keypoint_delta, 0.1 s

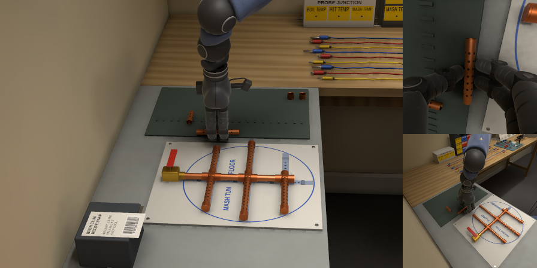R 2 888 1486, 1 98 20, -7 20 -98, 15, tips 0 -20 176, 15 17 178, -15 18 178. Base. Camera 913, -3 52 85, 100 5 0

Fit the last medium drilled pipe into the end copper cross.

R500502500502499505501501497t500500500i500501500m500501500 B500500500
